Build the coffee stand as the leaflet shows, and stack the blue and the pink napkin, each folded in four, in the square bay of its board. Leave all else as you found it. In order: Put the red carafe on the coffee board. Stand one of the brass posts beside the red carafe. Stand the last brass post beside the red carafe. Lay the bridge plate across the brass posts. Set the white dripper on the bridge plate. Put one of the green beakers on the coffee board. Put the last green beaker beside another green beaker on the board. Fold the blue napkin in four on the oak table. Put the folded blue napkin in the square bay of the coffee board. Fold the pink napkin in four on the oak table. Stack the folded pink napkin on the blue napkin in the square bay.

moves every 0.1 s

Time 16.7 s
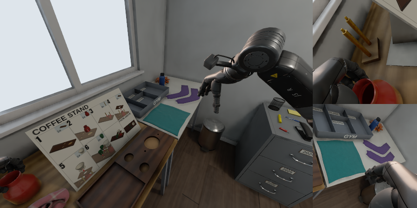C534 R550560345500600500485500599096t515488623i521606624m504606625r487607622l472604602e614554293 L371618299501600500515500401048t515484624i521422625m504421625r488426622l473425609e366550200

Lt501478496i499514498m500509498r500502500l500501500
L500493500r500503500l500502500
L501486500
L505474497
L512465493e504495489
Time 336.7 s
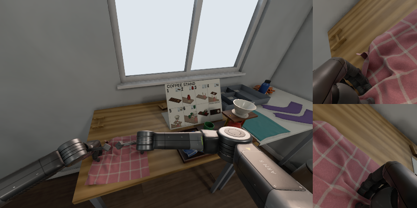C534 R482640348500600500480500598012t514530625i521556626m504558625r488558622l472558609e566583314 L428640336500600500520500402012t515469625i521443625m504442625r487446622l472440609e379592254

Rt501507499i500493499m500495500r500495500l500495500 Lt500494500i500504500m500505500r500506499l500505500
Rt501508499i500493499m500495500r500495500l500495500 Lt500495500i500505500m500505500r500505499l500505500
Ri500494499m500495500r500495500l500495500 L501503499t500494500i500506500m500505500l500506500
R502502499t500506500m500495500r500494500l500495500 Lt500493499i500506499m500505500l500506500
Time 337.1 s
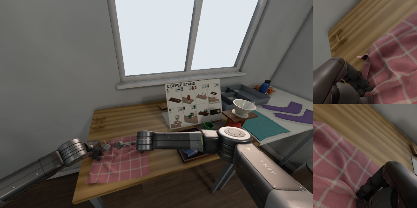C534 R482640348500600500480500598000t515536625i522549625m504550625r488551622l472551609e566583314 L429640336500600500520500402001t514465625i521448626m504448626r487452621l472448609e379592254

Rt500506500m500495500 Lt500492499i500506498m500505499
R502503500t500506498i499495498m500499499 L500503499t501491499m500505500
Rt502517494i498490496m500496498 L500502499t501492498i499502499m500502499
Rt503528488i498485493m501493496 Lt502481493i498508497m501505497
Rt504532486i498483492m501492496 Lt503471487i498514494m501508495
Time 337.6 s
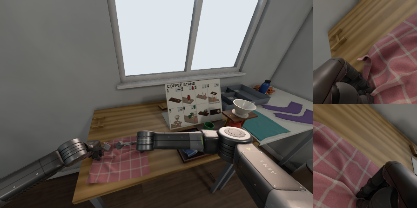C534 R482640348500600500480500598000t514537625i520548625m504547625r488547622l472549609e566583313 L429640336500600500520500402000t514463626i521450625m504450626r487453621l472451609e379592254

Lt504466484i498517492m501509495
Lt504467485
Li496516493
hold
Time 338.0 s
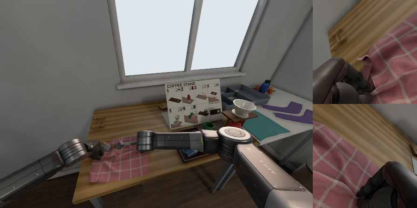C534 R482640348500600500480500598000t514538625i521549625m504547625r488547622l472549609e566583313 L429640336500600500520500402000t514461625i523450625m504450625r487453621l472451609e379592254

hold
Lm501510496
hold
hold
R501495501 L500495501i496516492
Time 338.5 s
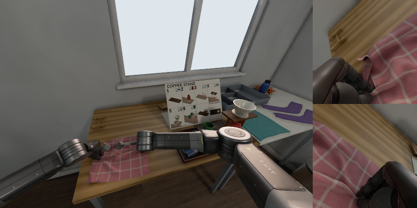C534 R482640348500600500480500598000t514538625i521549625m504547625r488547622l472549609e566583313 L428640336500600500520500402000t514461625i523451625m504451626r487453621l472451609e379592254

R500487502 L499487502
R499475504 L499475503m501510495
R498467505 L498468504
R496463508e496479505 L497464506500499500500i495516493
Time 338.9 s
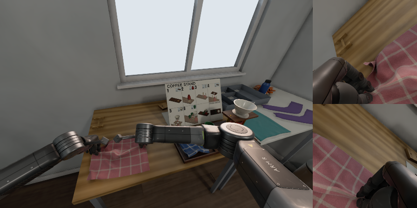C534 R481630349500600500480500598000t515538625i521549625m504548625r488547622l472549609e566579314 L428631338500600500520500402000t514459624i524451625m504450627r487453621l472451609e379589255

R495464512500499500500 L495465509
R492466518500498500500 L493467514500499500500
R490469524 L490469519500498500500
R488474528500498500500 L488472524
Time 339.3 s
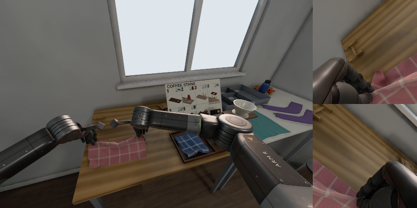C534 R477618357500600500478500598000t515538625i521549625m504548625r488547622l472549609e562571316 L424618344500600500523500403000t514460625i524451625m504450627r487453621l472451609e379584259

R487476531500498500500 L486474527500498500500
R486477532501498500500 L485475529500497500500
R485476533501497500500e474484501 L485476529500497501500e509486519
R486477533501497500500e472483500 L484476529500497501500
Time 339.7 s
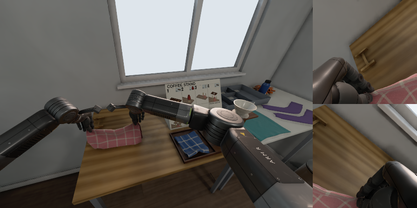C534 R471609371501600500474500597000t514538625i521549625m504548625r488547622l472549609e553566317 L418609356500600499526499403000t514460625i524451625m504450627r487453621l472451609e382580266

R487478531 L485477527
R489481526500498500500 L488480523501498500500
R492485520 L491485517501498500500
R496491511501499501500 L495491509
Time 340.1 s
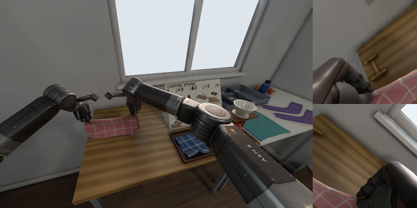C534 R467603380501600499472501596000t514538625i521549625m504548625r488547622l472549609e542561316 L413603364500600499528499404000t514460625i524451625m504450627r487453621l472451609e386575272

L499495503
hold
hold
R501499499
